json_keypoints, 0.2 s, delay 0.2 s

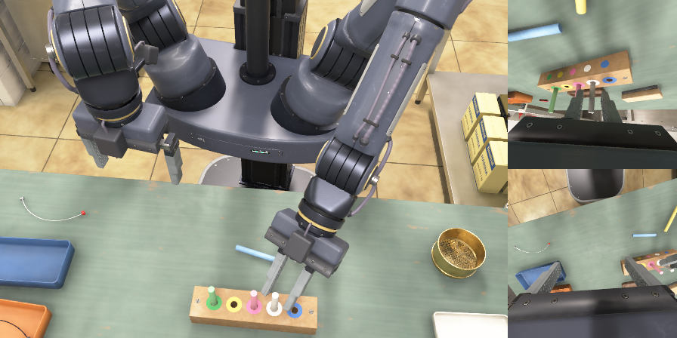R 441 -59 202, 0 0 -100, 0 100 0, 110. L 527 182 68, 66 -25 -71, 36 93 -1, 30. Camera 783 215 728, -58 -16 -80, -26 97 -1
{"right": {"points": [441.7, -59.3, 322.2, 441.4, -124.4, 202.2, 441.5, 5.6, 202.1]}, "left": {"points": [448.3, 212.0, 153.7, 535.8, 204.7, 68.2, 518.1, 158.4, 68.4]}}

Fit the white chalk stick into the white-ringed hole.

{"right": {"points": [441.6, -59.3, 322.1, 441.5, -124.4, 202.1, 441.5, 5.6, 202.1]}, "left": {"points": [439.3, 215.3, 163.3, 526.9, 208.1, 77.8, 509.2, 161.8, 78.1]}}
